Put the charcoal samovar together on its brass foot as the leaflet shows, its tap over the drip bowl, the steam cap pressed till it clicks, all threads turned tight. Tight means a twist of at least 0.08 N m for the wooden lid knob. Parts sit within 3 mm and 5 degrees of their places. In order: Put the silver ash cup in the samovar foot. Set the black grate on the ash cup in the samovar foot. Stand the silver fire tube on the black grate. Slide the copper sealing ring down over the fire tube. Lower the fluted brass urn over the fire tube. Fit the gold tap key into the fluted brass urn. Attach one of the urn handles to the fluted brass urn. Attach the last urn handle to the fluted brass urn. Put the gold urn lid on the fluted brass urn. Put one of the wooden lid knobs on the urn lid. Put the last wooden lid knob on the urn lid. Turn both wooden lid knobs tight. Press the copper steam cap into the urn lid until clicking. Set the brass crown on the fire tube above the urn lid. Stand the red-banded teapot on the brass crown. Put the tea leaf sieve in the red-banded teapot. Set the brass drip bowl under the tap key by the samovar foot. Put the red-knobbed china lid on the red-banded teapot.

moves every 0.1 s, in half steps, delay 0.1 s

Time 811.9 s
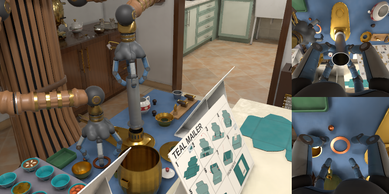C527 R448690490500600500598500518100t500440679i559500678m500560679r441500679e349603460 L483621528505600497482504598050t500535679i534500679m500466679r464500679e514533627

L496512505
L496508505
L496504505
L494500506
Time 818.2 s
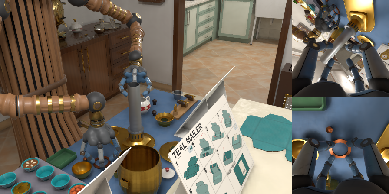C527 R448697491500600500598500519059t500461678i541500679m500540679r459499679e350606462 L485650558501534406500594534054t500530681i543499681m500456682r457500682e478595724

Lt500452481r510497505
Lm500507501
Lt500493495i494500500m500506500r505499500
Lt500501501i495501498m500505498r504500498
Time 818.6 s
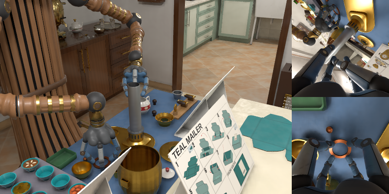C527 R448697491500600500598500519059t500461678i541500679m500540679r459499679e350606462 L485650558501534406500594534000t500474663i534495690m499466689r466496689e478595724

Lt500509507i492502487m500508487r508502488
Lt500514510i494504467m501506466r505503466
Lt500521514i506504449m501498453r497503450
Li512503456m501499454r490502460
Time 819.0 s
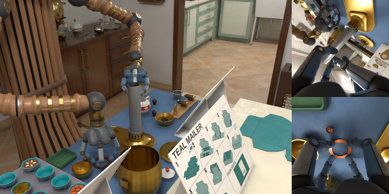C527 R448697491500600500598500519059t500461678i541500679m500540679r459499679e350606462 L485650558501534406500594534000t500477664i521498668m499468674r479499668e478595724

Lt500521513i511501478m501502464
Lt500503500i507501496m500495490r493500494
Lt500506502i503500497m500495496r496500496
Lt500505503m500498498r498500495
